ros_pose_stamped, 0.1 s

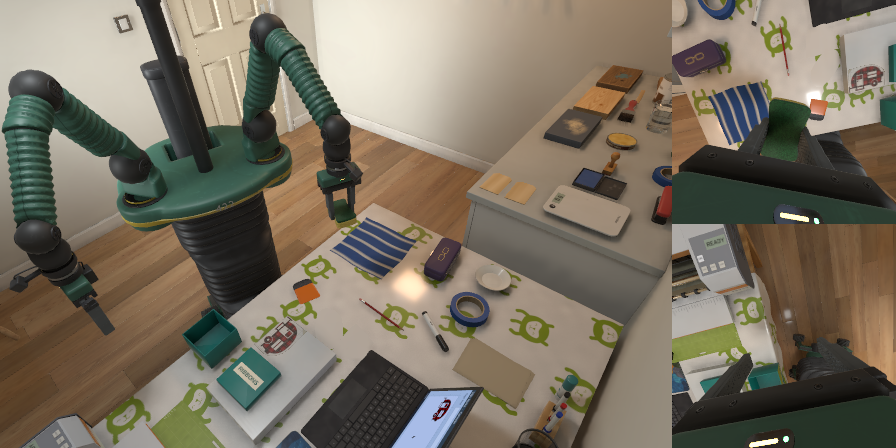R 400 -395 262, 1 -2 -100, -94 -33 0, 110. L 428 278 295, 0 0 -100, -13 -99 0, 49. Base. Camera 1199 -119 1026, -67 33 -67, 49 87 -6
right_pose: {position: {x: 0.4002, y: -0.3947, z: 0.2623}, orientation: {x: 0.816, y: -0.578, z: 0.010, w: 0.008}}
right_gripper: {position: 0.1096}
left_pose: {position: {x: 0.4283, y: 0.2783, z: 0.2954}, orientation: {x: 0.998, y: -0.065, z: -0.001, w: 0.000}}
left_gripper: {position: 0.0488}
base: {forward: 0.0000, left: 0.0000, turn_left: 0.000}

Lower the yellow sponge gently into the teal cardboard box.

right_pose: {position: {x: 0.3995, y: -0.3944, z: 0.2626}, orientation: {x: 0.816, y: -0.578, z: 0.011, w: 0.008}}
left_pose: {position: {x: 0.4278, y: 0.2786, z: 0.2956}, orientation: {x: 0.998, y: -0.065, z: -0.001, w: 0.001}}
left_gripper: {position: 0.0471}
base: {forward: 0.0155, left: -0.0176, turn_left: 0.015}
